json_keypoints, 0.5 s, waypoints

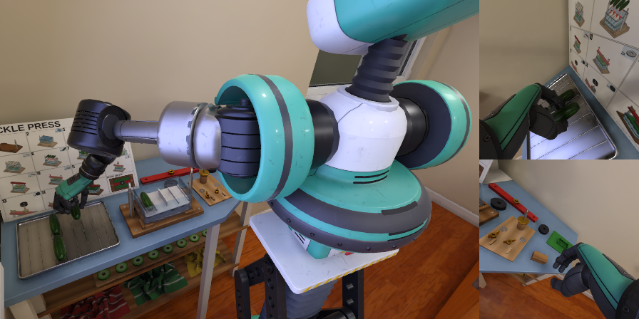R 448 -138 153, 0 0 -100, 98 18 0, 18, tips 15 30 125, 24 63 125, 6 63 126, -10 40 66, -21 39 60. L 473 528 62, 0 1 -100, 17 -98 -1, 22, tips 15 -27 124, 24 -65 126, 7 -65 125, -10 -41 57, -22 -41 52. Base. Camera -304 408 718, 74 -43 -52, -42 -90 15
{"right": {"points": [448.5, -137.7, 273.4, 429.8, -141.4, 153.5, 466.9, -134.4, 153.4], "thumb": [14.8, 30.4, 124.6], "index": [23.9, 63.2, 125.2], "middle": [6.0, 63.0, 125.5], "ring": [-9.9, 40.2, 65.9], "little": [-21.1, 38.7, 59.9]}, "left": {"points": [473.2, 527.5, 181.8, 476.6, 507.5, 61.6, 469.3, 549.2, 62.0], "thumb": [15.0, -27.4, 123.9], "index": [23.9, -64.6, 125.8], "middle": [6.7, -65.1, 125.3], "ring": [-10.2, -40.7, 57.3], "little": [-21.5, -40.7, 52.2]}, "base": [0.0, 0.0, 0.000]}

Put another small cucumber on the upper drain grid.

{"right": {"points": [447.8, -137.1, 273.6, 429.2, -140.8, 153.6, 466.4, -133.8, 153.6], "thumb": [14.8, 29.8, 124.6], "middle": [6.0, 63.6, 125.5], "ring": [-9.9, 40.3, 65.7], "little": [-20.8, 38.6, 60.0]}, "left": {"points": [471.7, 512.4, 283.3, 473.6, 498.9, 163.3, 468.8, 525.9, 163.3], "thumb": [15.9, -37.1, 121.6], "index": [23.1, -59.0, 124.4], "middle": [6.5, -61.3, 124.1], "ring": [-10.0, -43.3, 55.7], "little": [-21.1, -40.7, 52.0]}}
